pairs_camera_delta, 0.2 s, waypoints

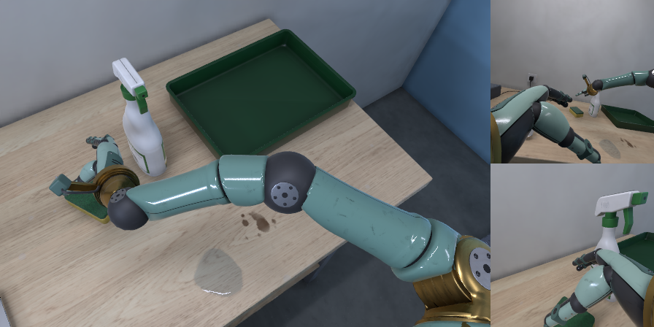R -277 3 668, -79 17 59, 21 -83 52, 81, tips 13 -10 103, 17 89 104, 3 89 105. L -106 338 391, 38 -45 80, 78 63 -2, 81, tips 13 10 103, 18 -89 104, 3 -89 105. Camera 736, 6 -52 -85

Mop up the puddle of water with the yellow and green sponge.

R: position x=+0 y=+0 z=+0 thumb thumb_x=+0 thumb_y=+0 thumb_z=+0 middle middle_x=+0 middle_y=+0 middle_z=+0 | L: position x=+0 y=+0 z=+0 rotation rx=+0.0 ry=-0.1 rz=+0.0
